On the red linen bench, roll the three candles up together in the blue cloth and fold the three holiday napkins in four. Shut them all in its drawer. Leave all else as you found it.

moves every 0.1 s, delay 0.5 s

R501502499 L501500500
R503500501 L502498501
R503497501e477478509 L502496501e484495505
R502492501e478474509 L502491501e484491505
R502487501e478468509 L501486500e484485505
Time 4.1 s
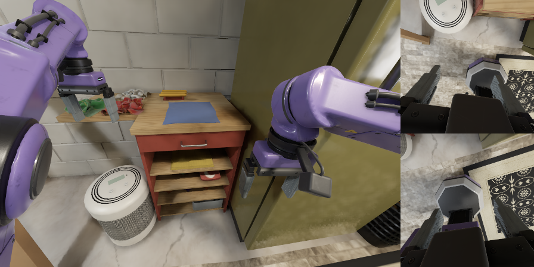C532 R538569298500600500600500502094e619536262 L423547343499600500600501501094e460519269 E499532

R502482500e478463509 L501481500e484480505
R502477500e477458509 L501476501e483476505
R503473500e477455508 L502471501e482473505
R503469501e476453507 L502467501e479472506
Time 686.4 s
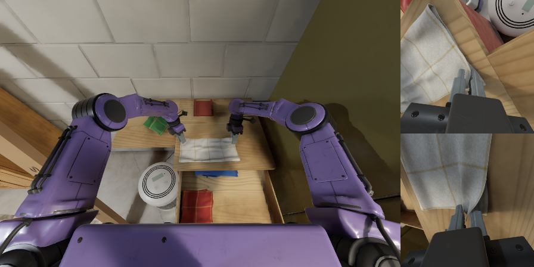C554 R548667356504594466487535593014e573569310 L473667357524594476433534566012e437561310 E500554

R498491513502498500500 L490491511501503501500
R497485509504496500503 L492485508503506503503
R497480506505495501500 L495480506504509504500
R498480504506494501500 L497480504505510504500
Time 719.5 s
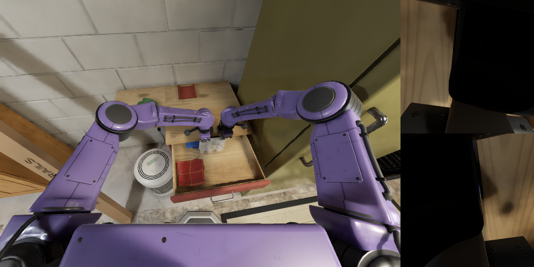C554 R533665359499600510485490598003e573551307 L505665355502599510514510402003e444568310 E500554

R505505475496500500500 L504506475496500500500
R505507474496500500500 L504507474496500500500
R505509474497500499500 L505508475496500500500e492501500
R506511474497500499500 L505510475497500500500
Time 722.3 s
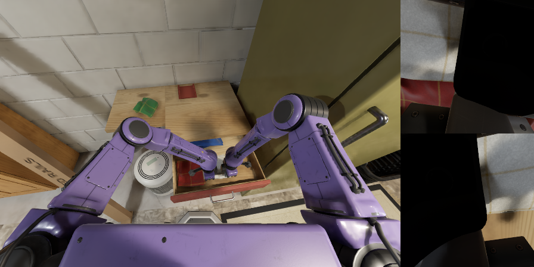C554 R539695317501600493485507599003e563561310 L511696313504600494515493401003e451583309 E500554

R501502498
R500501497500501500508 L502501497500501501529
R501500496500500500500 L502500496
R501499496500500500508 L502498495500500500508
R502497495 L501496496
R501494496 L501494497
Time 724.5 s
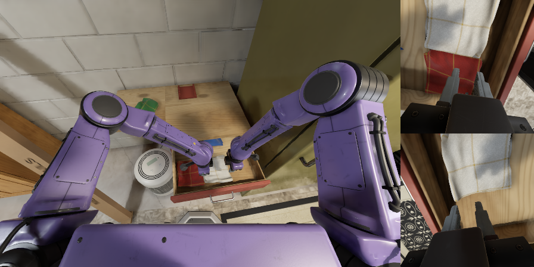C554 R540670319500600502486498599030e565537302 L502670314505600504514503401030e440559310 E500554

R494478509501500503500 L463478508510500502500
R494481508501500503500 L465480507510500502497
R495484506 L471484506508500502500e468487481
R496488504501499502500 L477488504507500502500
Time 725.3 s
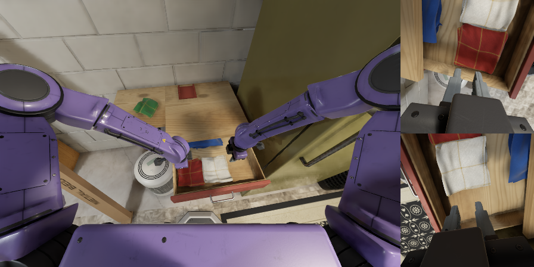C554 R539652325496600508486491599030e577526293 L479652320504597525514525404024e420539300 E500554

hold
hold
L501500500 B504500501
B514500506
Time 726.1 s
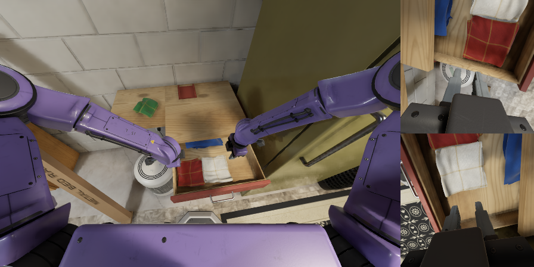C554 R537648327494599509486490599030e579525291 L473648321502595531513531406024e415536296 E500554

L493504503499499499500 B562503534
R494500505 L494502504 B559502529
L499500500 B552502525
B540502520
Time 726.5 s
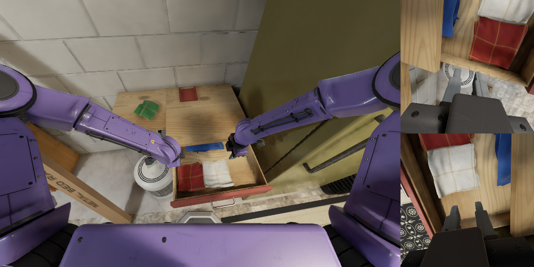C554 R536648327494599510486490598030e577525293 L472648322502595532513531406024e413536298 E500554

B525501514
R502498491 B511501505
L500497492
hold
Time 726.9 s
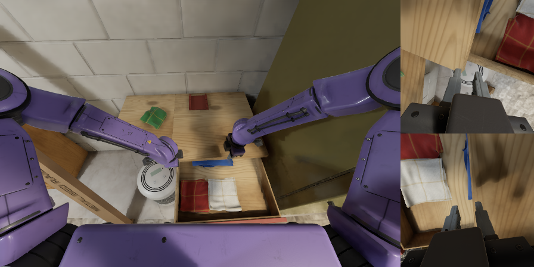C555 R535649326495599508486491599030e575524289 L470649320502595530514530406024e411536293 E500554

hold
L502503505500500500500
L501503506
hold
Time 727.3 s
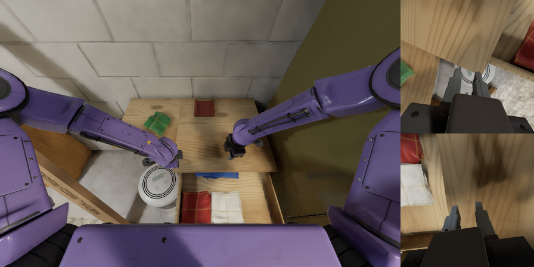C555 R534649324494599508486491599030e574524287 L470648318502595530514530406024e410536292 E500554

hold
hold
hold
hold
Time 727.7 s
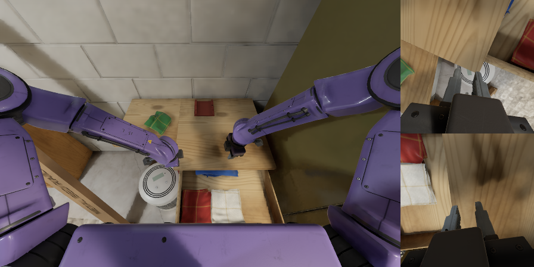C554 R534648326494599509486490599030e575525291 L470648321502595531514530406024e410536295 E500554

hold
hold
L493500505503502500500 B500500500
L485501513505503501500
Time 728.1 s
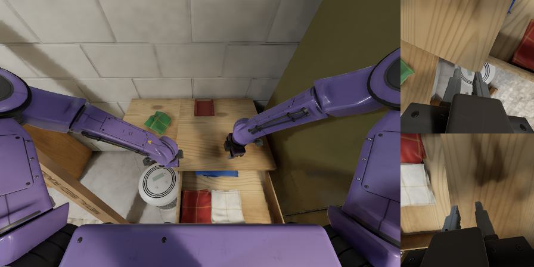C554 R535648327494599509486490598030e575525292 L470648321502595531514531406024e410536296 E500554

L476502523508505502500
L470502529510506502500
L466503533512507502500
L464503534513507502500
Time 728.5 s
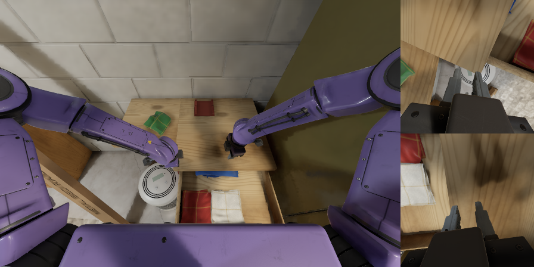C554 R535648326494599509486490599030e575525291 L470648321502595531514531406024e410536295 E500554

L466503533512506502500
L470504532511505502497e476516491
L475505531509502502497e481515494
L479506529508501502500
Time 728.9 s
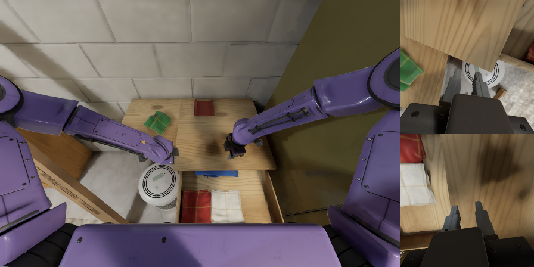C554 R534648326494599509486490599030e575525291 L462649328503592540508539408024e402538292 E500554

L481506529507500502500
L483506529507500501500
L484507529507499501500
L485508529507499501500
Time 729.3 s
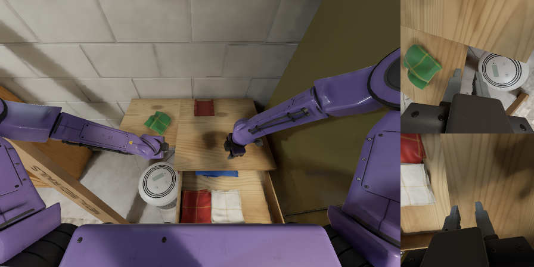C554 R535648327494599509486490599030e575525291 L452650339504586550501550414021e396542290 E500554

L487508528506499501500
L488508526505499501500
L489507523505499500500
L490506521504499500500
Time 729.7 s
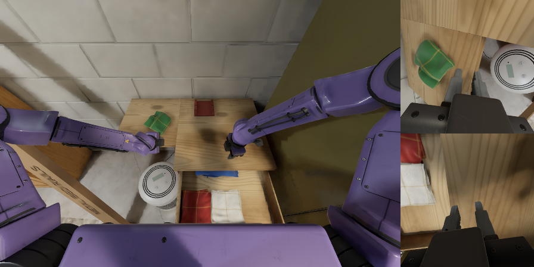C554 R535648327494599509486490599030e575525291 L444652350503581558499558419021e392548289 E500554

L492505517504499500500
L494504513
L497503508
hold
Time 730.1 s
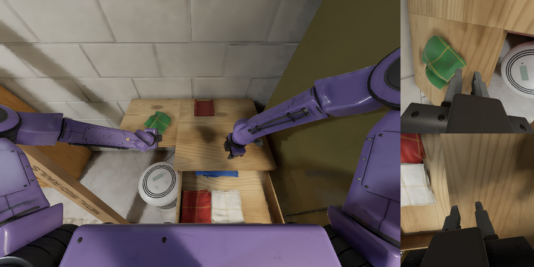C554 R535648327494599509486490599030e575525291 L440655358501578563499563422021e392551291 E500554

hold
hold
hold
hold
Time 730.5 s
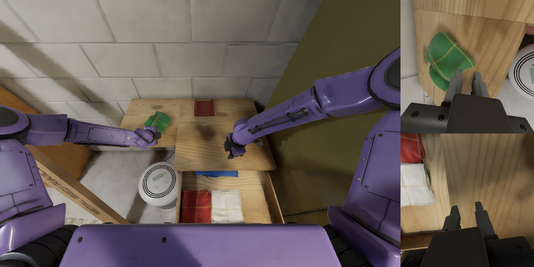C554 R535648327494599509486490599030e575525291 L437657365501575566500566425021e392554292 E500554

L500499499
hold
hold
L500499499
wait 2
L499501505500498501500
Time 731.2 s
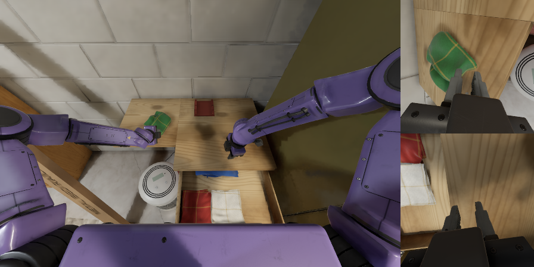C554 R535648327494599509486490599030e575525291 L436657366501574567500567426021e392555292 E500554

L498502511500495501497
L498504517501492500500
L498505521501491500500
L499506521500492500500
L498506519500493500500
L498506515
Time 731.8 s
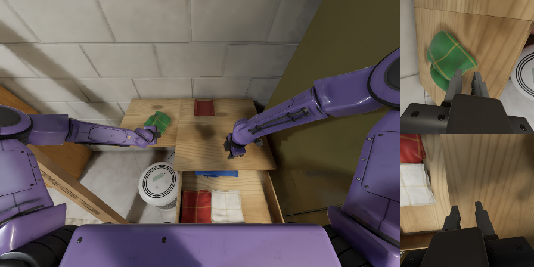C554 R535648327494599509486490599030e575525291 L436658367499574567501567426018e393555293 E500554

L499507511
L500507509
L500508507
L499507506
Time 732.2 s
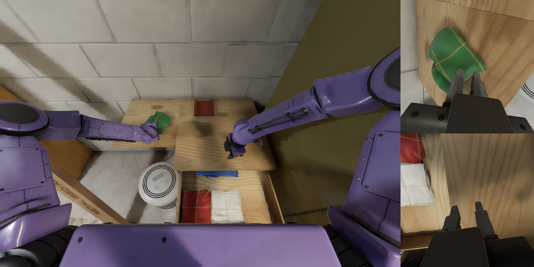C554 R535648327494599509486490599030e575525291 L435659373493574567508567426018e397556297 E500554

L499507504
L500506502
L500506501
L500505501
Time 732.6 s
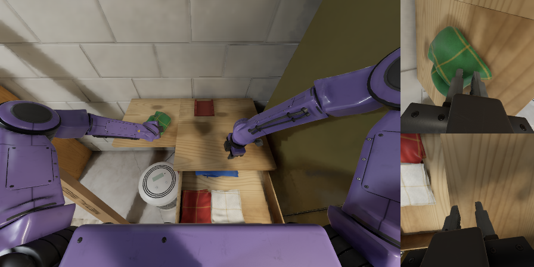C554 R535648327494599509486490599030e575525291 L435662378491574567510567427018e401559300 E500554

L500504501
L500503500
hold
hold
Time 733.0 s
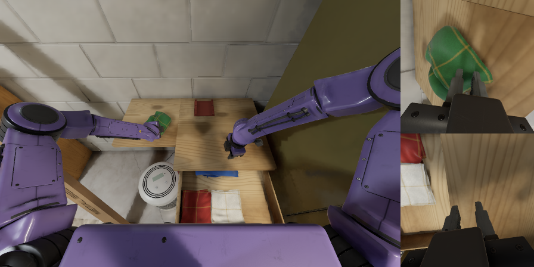C554 R535648327494599509486490599030e575525291 L434664379491574567510567427018e401561300 E500554

hold
L501500499
L501501498
L501501494
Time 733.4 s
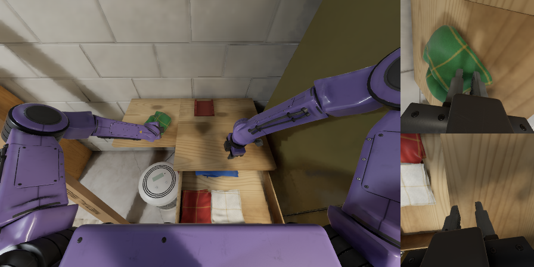C554 R535648327494599509486490599030e575525291 L434666379491574567510567427018e402562301 E500554

L502501491
L502500488
L502500489
L501500492
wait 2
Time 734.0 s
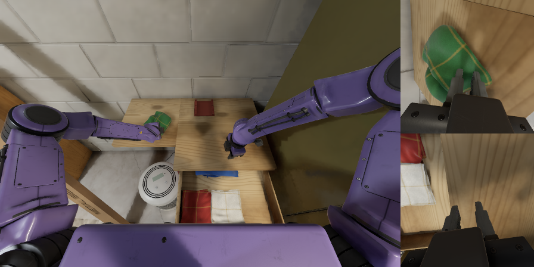C554 R534648327494599509486490599030e575525291 L434666377491574567510567427017e401562300 E500554

hold
hold
hold
L501501497499500500500
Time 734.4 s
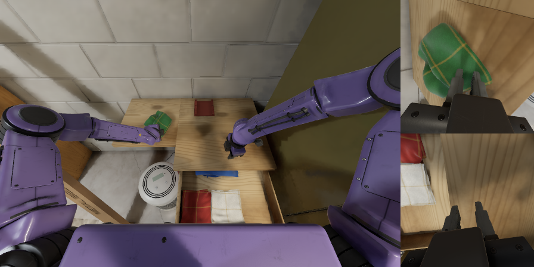C554 R535648327494599509486490599030e575525291 L435666375491574567510567427018e400562300 E500554

L501501494
L501501491
L501501489500501500500
L502501488
L502501487500502500500
L502501486499502500500
L501501486
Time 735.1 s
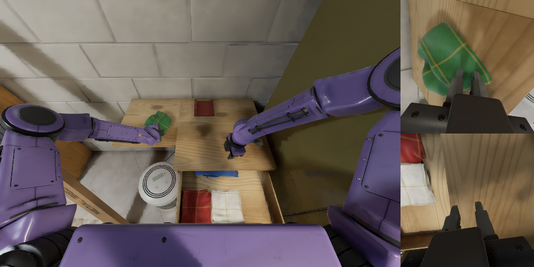C554 R535648327494599509486490599030e575525291 L435666374491574566510567426017e399561299 E500554

L501501486499502500500
L501501486
L501501485500502500500
L502501484
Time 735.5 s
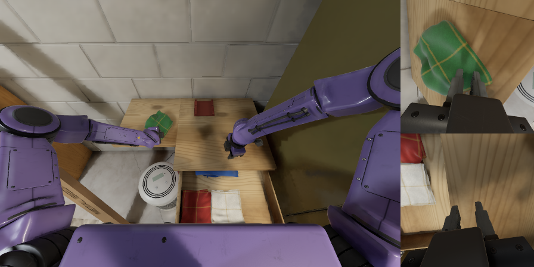C554 R535648327494599509486490599030e575525291 L435666370492574567508567426017e397561298 E500554

L502500484500502500500
L502500485
L501501488
L500501490500501500500
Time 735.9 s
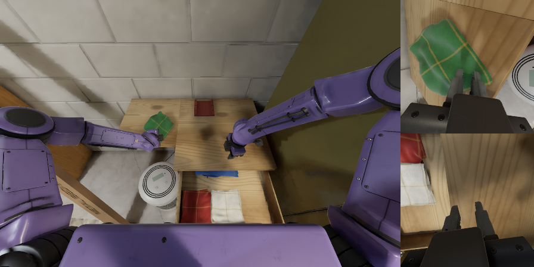C554 R534648327494599509486490599030e575525291 L436666366493575566507567426017e396561297 E500554

hold
hold
hold
hold
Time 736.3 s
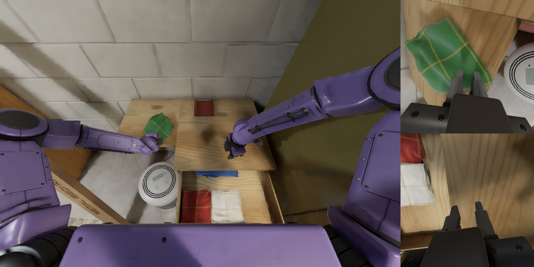C554 R535648327494599509486490599030e575525291 L436666360495575566506567426018e393561295 E500554

L502495497501499500507
L503491493503499500514
L503492487503499500500
L503494484502499500507
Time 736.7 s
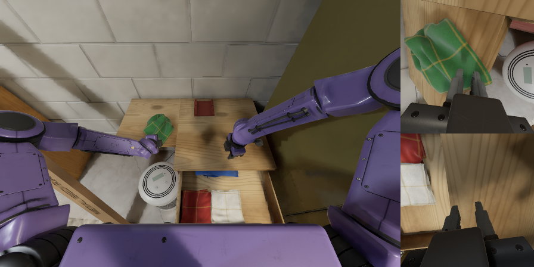C554 R534648327494599509486490599030e575525291 L436666358495574567505567426017e392561294 E500554

L502497481
L503499482500500500504
L502502486
L501505491500500500504
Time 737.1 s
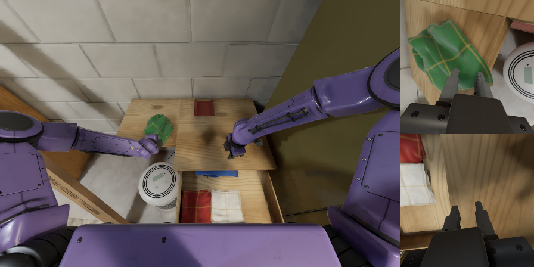C554 R534648327494599509486490599030e575525291 L437665357495574567505568427031e391561293 E500554

L501510494
L501512497
L501512501
L500512504
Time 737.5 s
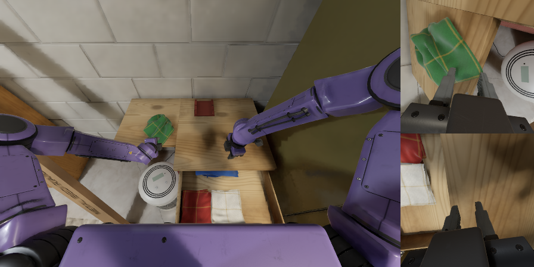C554 R535648327494599509486490599030e575525291 L437663351494573569506569428042e389561291 E500554

L500510507
L500508510
L499504514
L499500516
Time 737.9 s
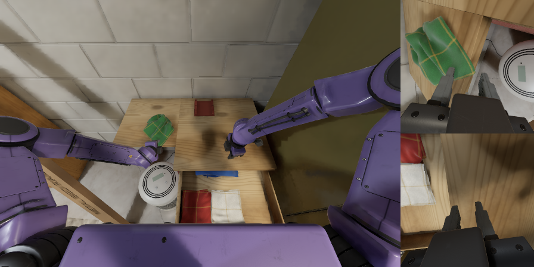C554 R535648327494599509486490599030e575525291 L438666349494573569506569428046e389563292 E500554

L499494513
L500488508
L500485503
L501485501
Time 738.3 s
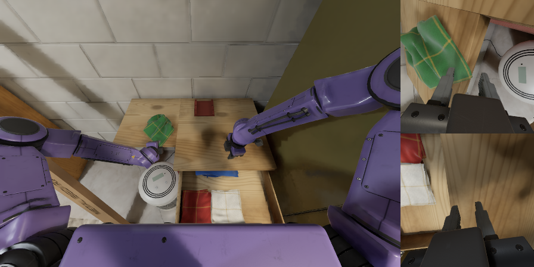C554 R535648327494599509486490599030e575525291 L438670351494573569506569428046e391565294 E500554

L500490501
hold
hold
hold
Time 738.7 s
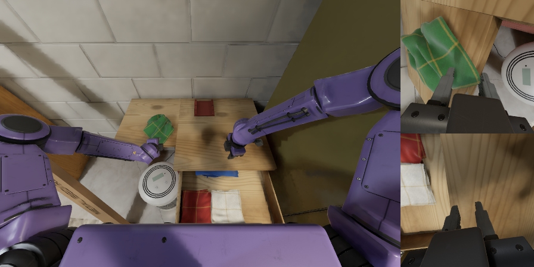C554 R535648327494599509486490599030e575525291 L437668355494572569506569428046e392563294 E500554

hold
L501500498501500500489
L501501497501500500479
L501503496
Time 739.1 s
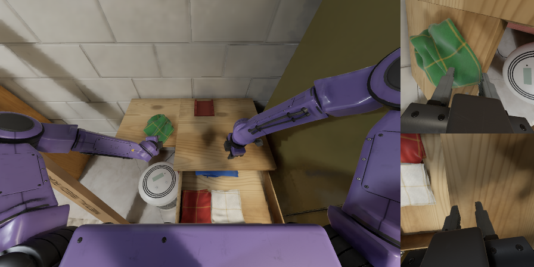C554 R535648327494599509486490599030e575525291 L437665356494573569506569428046e391561293 E500554

L501504497501500500490
L501505497
L501505496500500500485
L501505495
L501506494
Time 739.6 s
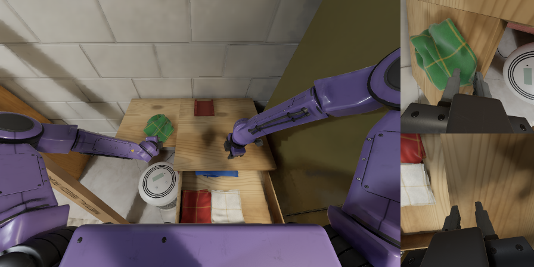C554 R535648327494599509486490599030e575525291 L437665356494572569506569428025e391562293 E500554

hold
hold
hold
hold
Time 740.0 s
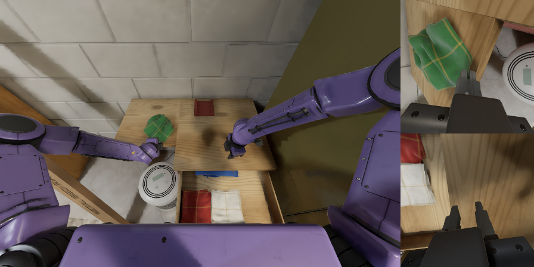C554 R535648327494599509486490599030e575525291 L437667354494572569506570429002e391563294 E500554

hold
hold
hold
L501494500
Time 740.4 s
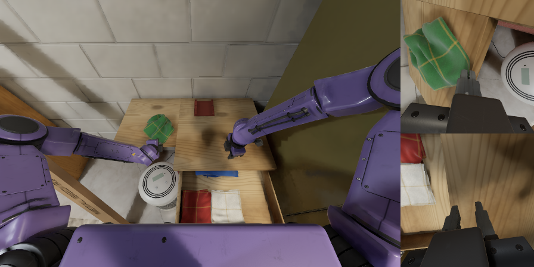C554 R535648327494599509486490599030e575525291 L438668353495572569506569428002e391564294 E500554

L501488500499500500500
L502481501498501500500e496486494
L502476501497501500500e495482492
L503472501497502500500
L503469502497502500500
L503468502497502500500
L502466502496501500500
L501466501496501500500
